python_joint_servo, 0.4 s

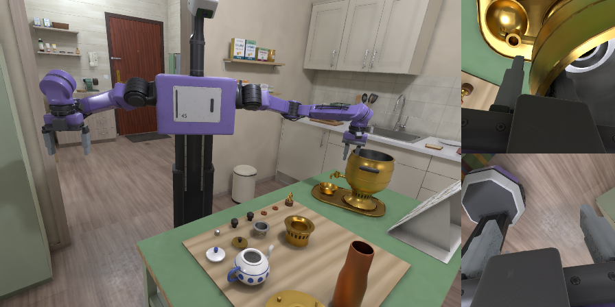R joints 142 115 55 132 -35 -149 83, 320 -429 285, 0 0 -100, 0 -100 0, 94. L joints 119 121 73 89 -64 -120 147, 237 705 212, 0 0 -100, 68 73 0, 33. Torso joints 838. Base. Camera 1160 -67 578, -92 20 -34, 19 98 6
right.servo_j([2.485, 2.007, 0.951, 2.298, -0.609, -2.603, 1.453])
right.gripper.move(0.094)
left.servo_j([2.071, 2.111, 1.268, 1.555, -1.115, -2.090, 2.566])
left.gripper.move(0.033)
torso.move(0.838)
base.move(0.000, 0.000, 0.000)

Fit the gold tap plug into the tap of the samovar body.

left.servo_j([1.960, 2.066, 1.501, 1.579, -0.901, -2.325, 2.732])
